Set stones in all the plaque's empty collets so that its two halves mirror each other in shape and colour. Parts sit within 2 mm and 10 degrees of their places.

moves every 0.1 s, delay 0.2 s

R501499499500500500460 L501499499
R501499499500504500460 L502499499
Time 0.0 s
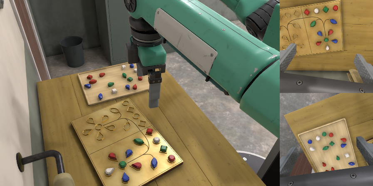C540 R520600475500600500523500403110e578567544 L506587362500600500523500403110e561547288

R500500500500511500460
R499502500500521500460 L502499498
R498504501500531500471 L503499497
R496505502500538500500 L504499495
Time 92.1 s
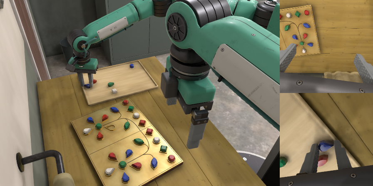C540 R444659455500600500401500512029e525582496 L523587334500600500523500403110e579550262

R501499500500500500496
R501499500500500500509
R501498500
R501492499
R502484497
R506475490e500487498
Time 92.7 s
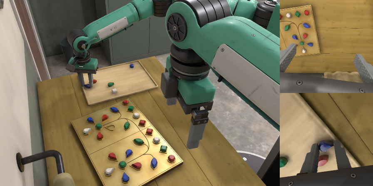C540 R444659454500600500401500512029e525582496 L523587334500600500523500403110e579550262

R512470480e500482497
R520475464
R526485451500499500500
R528494445
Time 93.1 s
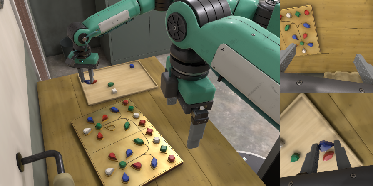C540 R447648448500600500401500512029e525576496 L523587334500600500523500403110e579550262

R529498445500499499500
R529499445
R529499445499499500500e490496473
R529500445e491496472
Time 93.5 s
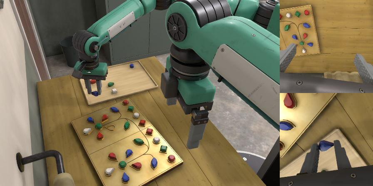C540 R459646424500600500401500511029e523572491 L523587334500600500523500403110e579550262

R528501448500499500500e491500470
R524505455e492502471
R519509465499499500500
R512511480
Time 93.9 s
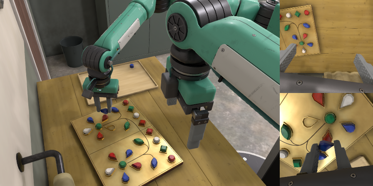C540 R471647401500600500400500509029e519571479 L523587334500600500523500403110e579550262

R506511491
R502507498500500500500
hold
hold
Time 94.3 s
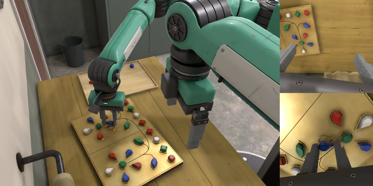C540 R475652392500600500400500509029e518573473 L523587334500600500523500403110e579550262

hold
R501501500
R501503500
R501505500
R501505500
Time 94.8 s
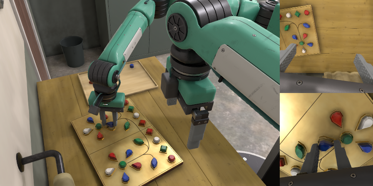C540 R475653392500600500400500509029e517573472 L523587334500600500523500403110e579550262

R501504500
R501503500
R501502501
R501502500500499500510
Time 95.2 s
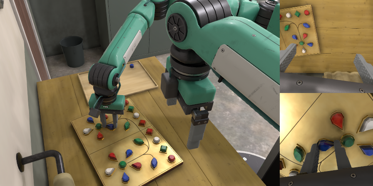C540 R475655392500600500400500509029e517574472 L523587334500600500523500403110e579550262

R501501500500499500509
hold
hold
hold
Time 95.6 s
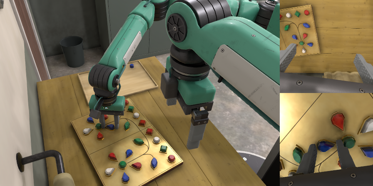C540 R475656392500600500400500508038e517575471 L523587334500600500523500403110e579550262

hold
R501492500
R501483501500501500540
R502470502500501500540
R504460504500500500540
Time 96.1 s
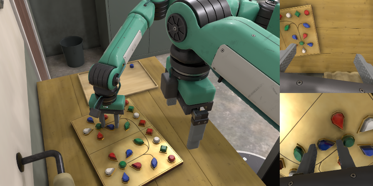C540 R475654392500600500400500508039e517575472 L523587334500600500523500403110e579550262

R508451512500500500538
R513447520500500500500e511473523
R515454523e512476524
R515465522e511483522
